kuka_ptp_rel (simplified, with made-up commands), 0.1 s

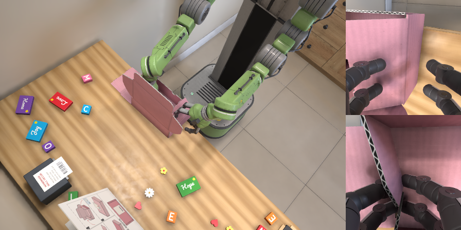R joints -12 45 25 15 28 -104 -48, 656 -96 15, 1 -9 -100, -4 100 -9, 0, tips 18 -9 145, 18 4 144, -18 2 143, -18 -11 144. L joints 4 19 56 24 65 -114 -50, 641 126 95, 12 -45 -89, -4 89 -45, 49, tips 18 36 146, 18 -29 145, -18 -35 147, -18 35 146. Torso joints 704. Base. Camera 1129 354 1140, -40 -23 -89, -70 70 13

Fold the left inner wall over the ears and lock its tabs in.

R: PTP_REL {A1 -0.06, A2 -1.11, A3 1.91, A4 0.11, A5 0.51, A6 -1.16, A7 0.54}
L: PTP_REL {A1 -0.19, A2 0.26, A3 -0.14, A4 -0.36, A5 0.28, A6 -0.25, A7 0.03}
L: GRIP(60.6)
L: SET_index({index_x 0.0, index_y -1.5, index_z 0.4})
